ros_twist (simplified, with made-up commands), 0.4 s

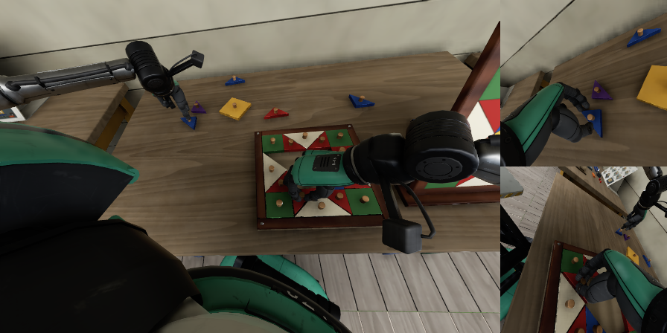R 316 38 46, -2 1 -100, -10 99 1, 4, tips 15 36 124, 24 53 125, 6 58 125, -10 41 58, -22 41 52. L 422 472 51, 1 -1 -100, -57 -82 0, 28, tips 15 -25 124, 24 -68 125, 6 -69 125, -10 -40 66, -22 -39 59. Base. Head 30 48. Camera 158 39 401, 41 33 -85, 48 -87 -11

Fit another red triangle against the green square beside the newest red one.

right_twist: {linear: {x: -0.012, y: 0.001, z: -0.011}, angular: {x: 0.00, y: 0.00, z: 0.00}}
right_gripper: {position: 0.000}
right_thumb: {thumb_x: 0.000, thumb_y: 0.000, thumb_z: 0.000}
right_index: {index_x: 0.000, index_y: 0.000, index_z: 0.000}
right_middle: {middle_x: 0.000, middle_y: -0.004, middle_z: 0.000}
right_ring: {ring_x: 0.000, ring_y: 0.002, ring_z: -0.002}
right_little: {little_x: 0.000, little_y: 0.000, little_z: 0.000}
left_twist: {linear: {x: 0.000, y: 0.000, z: 0.000}, angular: {x: 0.00, y: 0.00, z: 0.00}}
left_gripper: {position: 0.028}
left_thumb: {thumb_x: 0.000, thumb_y: 0.000, thumb_z: 0.000}
left_index: {index_x: 0.000, index_y: 0.000, index_z: 0.000}
left_middle: {middle_x: 0.000, middle_y: 0.000, middle_z: 0.000}
left_ring: {ring_x: 0.000, ring_y: 0.000, ring_z: 0.000}
left_little: {little_x: 0.000, little_y: 0.000, little_z: 0.000}
cmd_vel: {linear: {x: 0.000, y: 0.000}, angular: {z: 0.000}}
head: {pan: 0.00, tilt: 0.00}
